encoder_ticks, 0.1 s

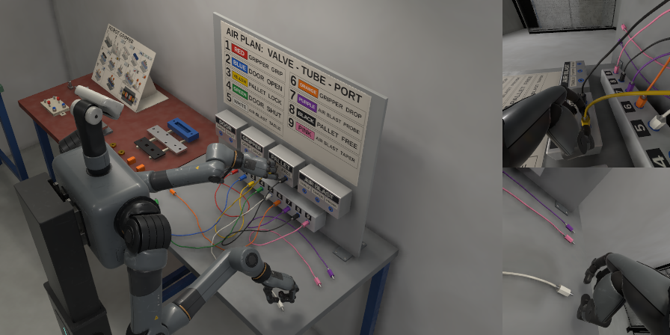R joints -22 18 -11 123 -21 -75 41, 405 -366 52, -7 -21 -98, 87 -49 5, 9, tips 17 29 108, 26 64 109, 6 43 74, -13 40 67. L joints 23 16 -35 103 9 -40 -42, 659 -4 214, 84 6 -53, -19 96 -19, 2, tips 17 -32 107, 25 -56 109, 6 -45 63, -14 -43 56. Torso joints 762. Base. Camera -333 -1164 1485, 47 61 -63, 79 -61 0
1794,2253,1924,3445,1804,1194,2509,9,17,29,108,26,64,109,6,43,74,-13,40,67,2306,2229,1650,3215,2154,1598,1572,2,17,-32,107,25,-56,109,6,-45,63,-14,-43,56,762,0,0,2048

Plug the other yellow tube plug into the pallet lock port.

1797,2253,1923,3442,1804,1192,2510,9,17,29,108,25,64,109,6,43,74,-13,40,66,2309,2230,1654,3209,2156,1601,1571,1,18,-34,106,25,-54,107,6,-45,63,-14,-43,56,762,0,0,2048
